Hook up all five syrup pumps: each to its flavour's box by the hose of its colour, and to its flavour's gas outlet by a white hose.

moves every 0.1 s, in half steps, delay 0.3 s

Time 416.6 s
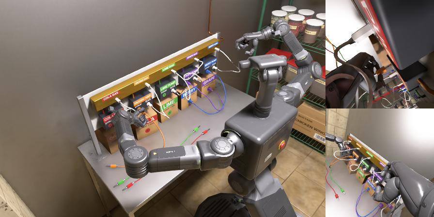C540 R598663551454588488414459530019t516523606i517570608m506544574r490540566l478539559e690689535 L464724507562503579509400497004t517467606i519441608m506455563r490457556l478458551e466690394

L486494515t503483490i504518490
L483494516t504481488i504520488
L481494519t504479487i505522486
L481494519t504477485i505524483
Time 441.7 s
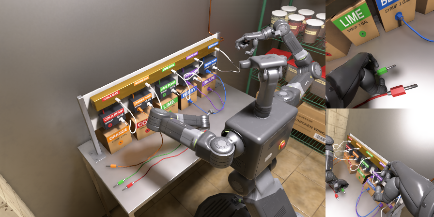C540 R598663551454588488414459530019t516523606i517570608m506544574r490540566l478539559e689690535 L534778518517597517573500431022t517479606i517428608m506456574r490460566l479461560e484694457

Lt500498500i501505500
Lt500498500i500505500
Lt500498500i500505500
Lt500497500i500505500
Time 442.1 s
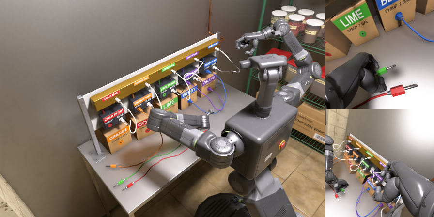C540 R598663551454588488414459530019t516523606i517570608m506544574r490540566l478539559e689690535 L534778518517597517573500431015t517474606i517433608m506456574r490460566l479461560e484694457

Lt501496500i501505500
Li501505500
Lt501497498i501504497l500500499
Lt501491495i502509494m500500497r500500497l500500497
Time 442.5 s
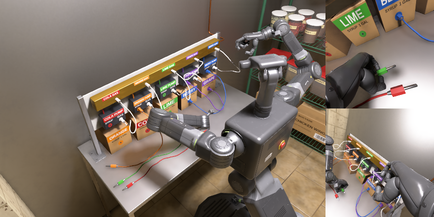C540 R598663551454588488414459530019t516523606i517570608m506544574r490540566l478539559e689690535 L534778518517597517573500431009t517471607i518439608m506457574r490460566l479461560e484694457

Lt501486492i503513491l501500497
Lt501487493i502513493m500500497r500500497
Lt501486494i499514494m500500497r500500497l501499498
Lm500500497l501500498
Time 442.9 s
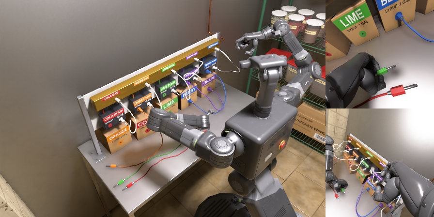C540 R598663551454588488414459530019t516523606i517570608m506544574r490540566l478539559e689690535 L534778518517597517573500431005t518469606i519441607m506456573r490460565l478461559e484694457

Lt504487493m500500497r500500497l500500498
Li500514492m500500497r500500497l500500498
L498498499
Lt503486491i502514492m500500497r499499498l500499498
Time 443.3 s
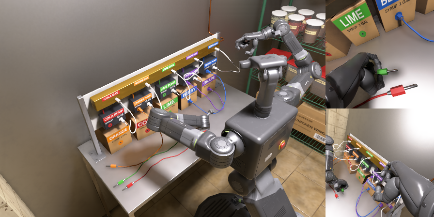C540 R598663551454588488414459530019t516523606i517570608m506544574r490540566l478539559e689690535 L534778518517597517573500431003t516467606i522442607m506456569r491460561l479460555e484694457

hold
L499494497
L499476497m500499498r500499498l500499499
L500454496
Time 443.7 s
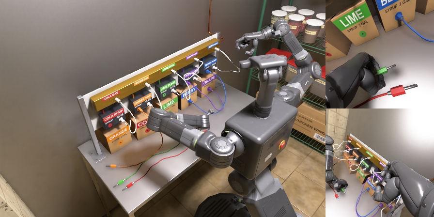C540 R598663551454588488414459530019t516523606i517570608m506544574r490540566l478539559e689690535 L534778518517597517573500431003t518467607i518442607m506456566r490460558l479460553e484694457

L499438493501498498500e492456489
L500436491500496496500r500498499l500499499e491454486
L498440490499492488500e485464477
Re501498498 L499450488499486479500e481478472
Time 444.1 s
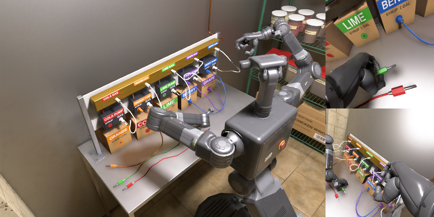C540 R598663551454588488414459530019t516523606i517570608m506544574r490540566l478539559e689690535 L534774518517597518573500431003t519467607i519442607m506456563r490459556l478459552e484691456

L496458487500482473500e479484467
L496464487499482470500e478494464
L495462488499480470500
L498466486499478468500
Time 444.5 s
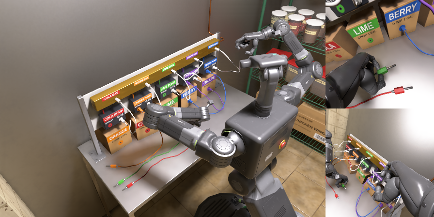C540 R598663551454588488414459530019t516523606i517570608m506544574r490540566l478539559e690689535 L534763516522596518576495435003t519467607i519442607m506455563r490457556l478458551e481684451

L497472485499478468500
L496472487501478467500
L496474487501478467500
L497476485500478466500
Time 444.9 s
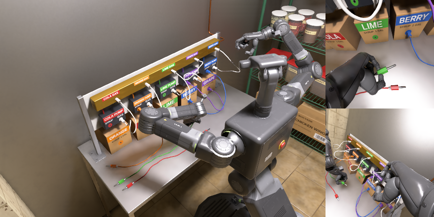C540 R598663551454588488414459530019t516523606i517570608m506544574r490540566l478539559e690689535 L534755514538590522582479446003t519467607i519442607m506455563r490457556l478458551e476683443

L497476485500478466500
L496478487499478468500e487506464
L496480487499478468500e489506465
L497480487499478468500
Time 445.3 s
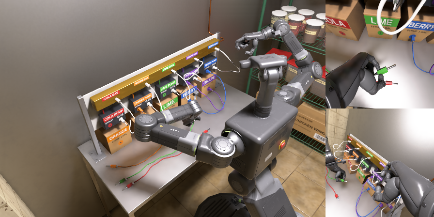C540 R598663551454588488414459530019t516523606i517570608m506544574r490540566l478539559e690689535 L535749511554578530582459460003t519467607i519442607m506455563r490457556l478458551e471686434

L496482487501478467500
L495482488501478467500
L495482488500478466500
L495482488499478468500
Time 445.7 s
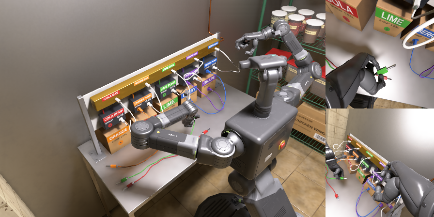C540 R598663551454588488414459530019t516523606i517570608m506544574r490540566l478539559e689690535 L534744509566564539575440473003t519467607i519442607m506455563r490457556l478458551e468688426

L495482488499478468500
L495482488500478466500
L494484490501478467500
L493484492501478467500
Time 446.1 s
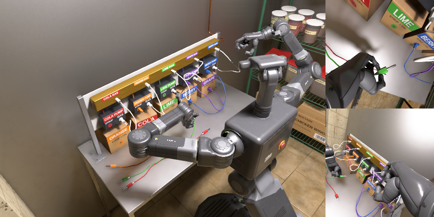C540 R598663551454588488414459530019t516523606i517570608m506544574r490540566l478539559e689690535 L534739507572546552560422486003t519467607i519442607m506455563r490457556l478458551e466691418

L492484494499478468500
L492484494499478468500e499506468
L490486497500482473500
L490488497500486478500i502513493
